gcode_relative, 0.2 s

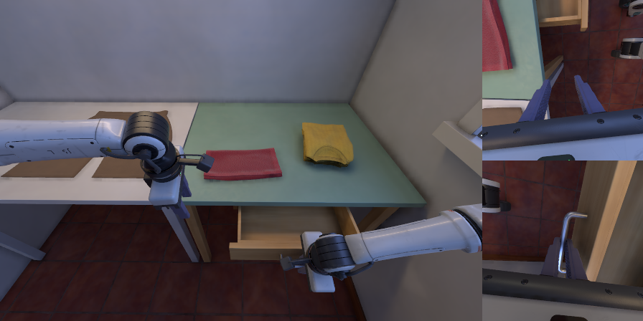R 340 -176 713, 18 -1 -98, 98 5 18, 12. L 416 168 922, 14 2 -99, -98 -14 -14, 50. Base. Head 3 45. Camera 152 4 1360, 70 4 -71, 5 -100 0

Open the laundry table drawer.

T1 G91 G1 X-13.7 Y-0.6 Z1.1 A0.4 B0.9 C0.0 S0.0
